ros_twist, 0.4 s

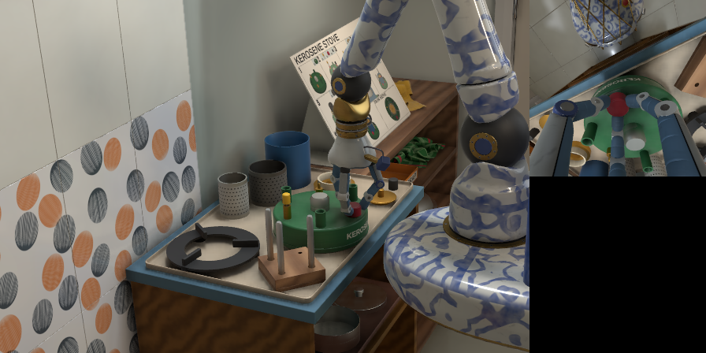R 345 -62 881, 1 -1 -100, 83 55 0, 23, tips 0 -20 145, 18 10 145, -16 9 145. Base. Camera -292 1380 1610, 46 -80 -39, -88 -48 -6

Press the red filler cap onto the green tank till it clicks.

twist: {linear: {x: -0.003, y: 0.000, z: 0.016}, angular: {x: 0.00, y: 0.01, z: 0.00}}
gripper: {position: 0.000}
thumb: {thumb_x: 0.000, thumb_y: -0.060, thumb_z: 0.037}
index: {index_x: 0.074, index_y: 0.041, index_z: 0.069}
middle: {middle_x: -0.069, middle_y: 0.039, middle_z: 0.066}
cmd_vel: {linear: {x: 0.000, y: 0.000}, angular: {z: 0.000}}
